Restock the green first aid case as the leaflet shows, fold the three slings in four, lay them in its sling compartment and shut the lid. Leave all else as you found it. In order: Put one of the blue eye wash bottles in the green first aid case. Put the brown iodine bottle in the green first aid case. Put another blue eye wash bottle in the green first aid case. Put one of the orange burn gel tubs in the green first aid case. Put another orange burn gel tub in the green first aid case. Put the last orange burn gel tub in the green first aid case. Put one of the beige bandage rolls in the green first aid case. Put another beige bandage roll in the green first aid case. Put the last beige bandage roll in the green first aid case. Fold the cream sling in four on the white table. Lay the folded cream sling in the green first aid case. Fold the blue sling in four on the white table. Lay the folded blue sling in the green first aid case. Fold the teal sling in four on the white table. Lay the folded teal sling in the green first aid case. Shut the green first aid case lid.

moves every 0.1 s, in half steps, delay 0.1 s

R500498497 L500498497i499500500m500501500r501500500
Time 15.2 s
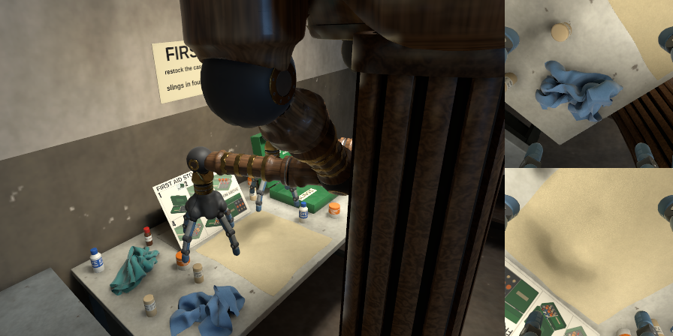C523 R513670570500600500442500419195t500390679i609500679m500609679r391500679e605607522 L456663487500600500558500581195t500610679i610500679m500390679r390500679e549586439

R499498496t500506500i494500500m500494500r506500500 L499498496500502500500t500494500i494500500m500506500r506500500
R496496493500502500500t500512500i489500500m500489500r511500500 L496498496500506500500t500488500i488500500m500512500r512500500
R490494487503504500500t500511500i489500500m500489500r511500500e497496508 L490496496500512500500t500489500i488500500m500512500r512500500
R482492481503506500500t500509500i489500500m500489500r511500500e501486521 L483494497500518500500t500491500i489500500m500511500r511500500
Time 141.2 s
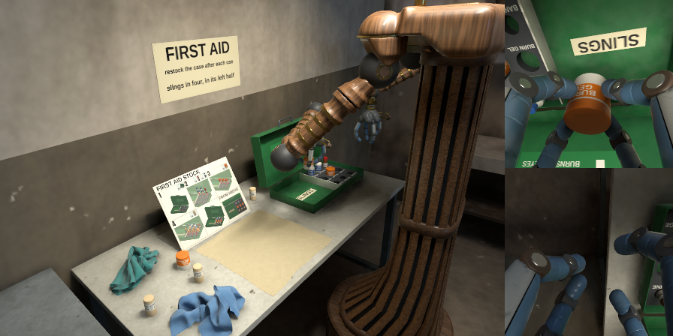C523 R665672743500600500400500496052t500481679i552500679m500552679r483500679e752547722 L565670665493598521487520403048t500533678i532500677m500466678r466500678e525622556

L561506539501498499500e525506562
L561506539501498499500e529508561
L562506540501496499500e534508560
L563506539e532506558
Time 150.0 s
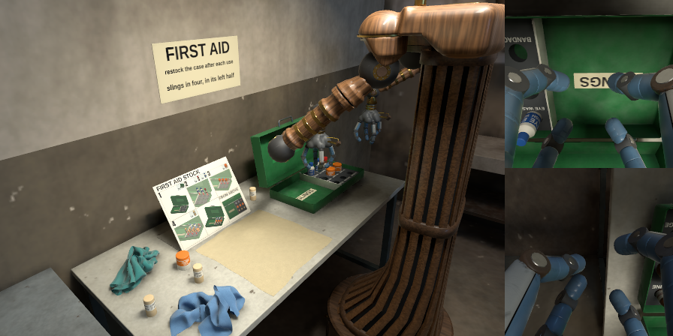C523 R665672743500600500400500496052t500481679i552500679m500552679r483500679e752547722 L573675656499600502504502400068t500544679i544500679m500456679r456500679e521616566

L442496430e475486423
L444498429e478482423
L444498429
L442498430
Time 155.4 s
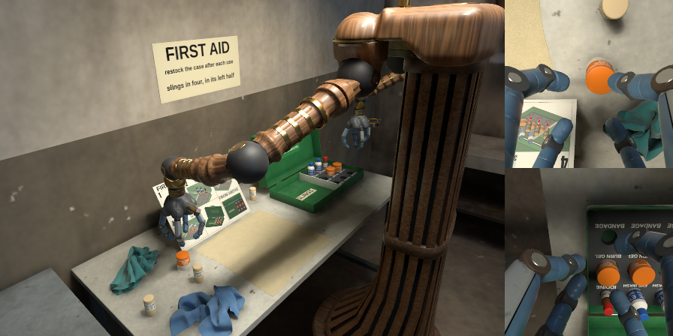C523 R640671715501600500400501496052t500481679i552500679m500552679r483500679e727547693 L425685526500600501504501400068t500544679i544500679m500456679r456500679e493582453

hold
hold
hold
hold
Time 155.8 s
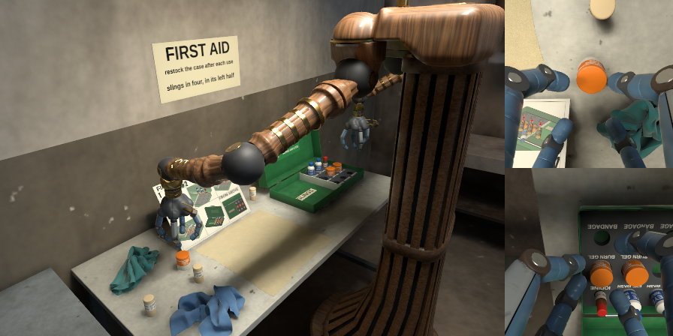C523 R638672712500600500400500496052t500481679i552500679m500552679r483500679e725547691 L423684524500600500504500400068t500544679i544500679m500456679r456500679e491582451

hold
hold
hold
hold
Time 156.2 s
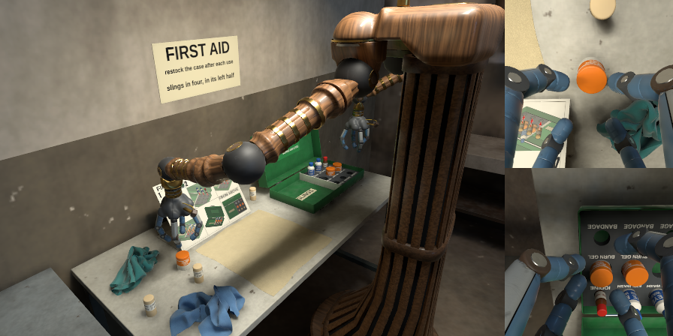C523 R637671712500600500400500496052t500481679i552500679m500552679r483500679e724547691 L422684523500600500504500400068t500544679i544500679m500456679r456500679e491582451

hold
L503502500
L501510499
L500522497
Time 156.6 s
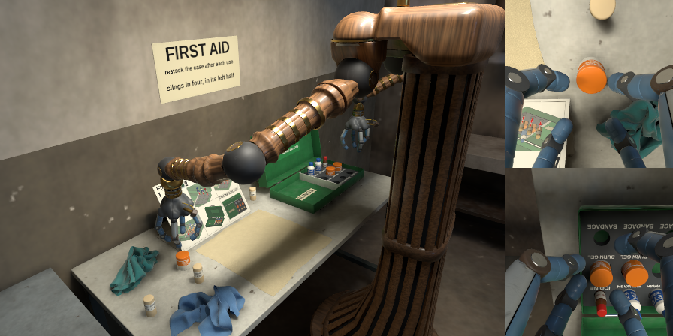C523 R638672712500600500400500496052t500481679i552500679m500552679r483500679e724547691 L422684523500600500504500400068t500544679i544500679m500456679r456500679e491582451

L499532496
L500538494
L500540494
L500544497
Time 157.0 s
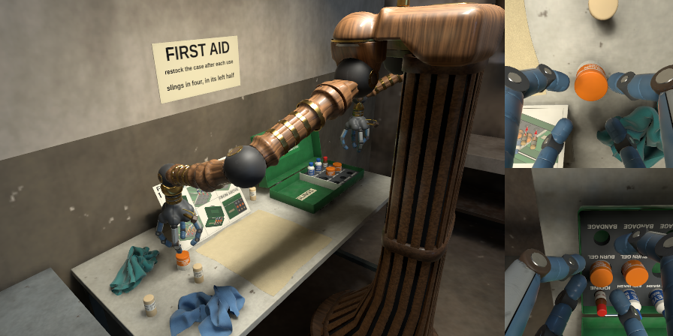C523 R638671712500600500400500496052t500481679i552500679m500552679r483500679e724547691 L422690523500600501504501400068t500544679i544500679m500456679r456500679e491586453

L501544499
L501538499e497514517
L501532499
L501522499499502501500
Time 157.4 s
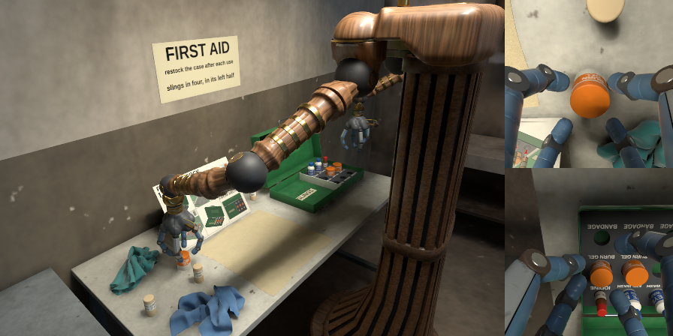C523 R638671712500600500400500496052t500481679i552500679m500552679r483500679e724547691 L422701523500600501504501400068t500544679i544500679m500456679r456500679e492590456

L501512499
L501504499
hold
hold
